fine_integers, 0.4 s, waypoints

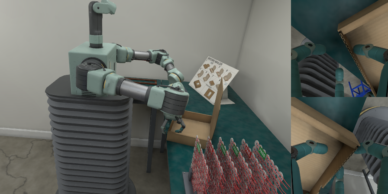R 433 -64 33, 0 0 -100, -97 25 0, 50, tips 0 -33 134, 29 17 134, -28 17 133. L 450 128 36, 0 0 -100, 97 -25 0, 58, tips 0 37 139, 32 -19 138, -32 -19 139. Base. Camera 288 -1049 661, 0 91 -41, 100 3 7
43281,-6384,3345,19253,-24786,-53,4968,0,-3256,13376,2862,1682,13423,-2828,1655,13348,45017,12845,3591,-24787,-19248,40,5828,0,3721,13890,3195,-1859,13825,-3230,-1855,13875,0,0,0

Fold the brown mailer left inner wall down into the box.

45635,-8380,3288,20753,-23667,-60,4945,0,-3264,13375,2847,1638,13412,-2821,1640,13355,45026,10790,3598,-23572,-20704,75,5894,0,3719,13897,3138,-1906,13886,-3229,-1915,13871,-5,14,10
